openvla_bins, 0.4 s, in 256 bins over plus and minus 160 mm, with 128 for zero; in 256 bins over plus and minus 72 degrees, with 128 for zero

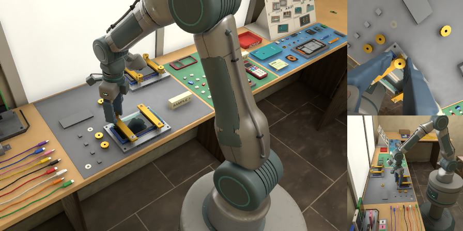R -191 -11 1021, -6 72 69, 28 -65 71, 32. Base. Camera 760, 6 -73 -68

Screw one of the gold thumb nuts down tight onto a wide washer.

120 127 128 138 71 75 91 128 128 128
